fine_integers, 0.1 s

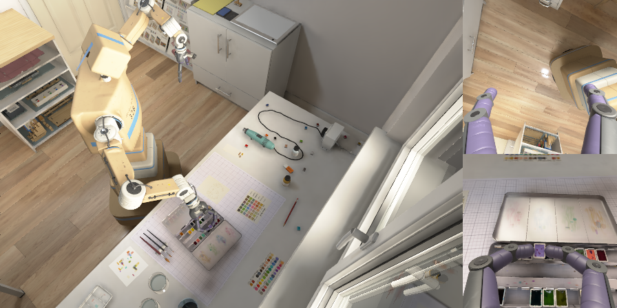R 431 -614 29, 44 -55 -71, -78 -62 0, 13, tips 0 -15 130, 0 14 131. L 370 291 192, 0 0 -100, -34 -94 0, 126, tips 0 75 146, 0 -74 147. Base. Camera 423 -1102 1406, 10 54 -84, 99 -14 2
43118,-61384,2941,23704,-11483,9802,1268,0,-1542,13011,0,1386,13053,36982,29097,19188,-30929,5459,-2,12610,0,7456,14602,0,-7406,14654,0,0,0

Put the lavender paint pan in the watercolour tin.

43176,-61315,2048,23783,-11393,9814,988,0,-1405,12957,0,1208,13032,36981,29090,19192,-30932,5460,-15,12610,0,7455,14602,0,-7409,14653,-22,14,-4
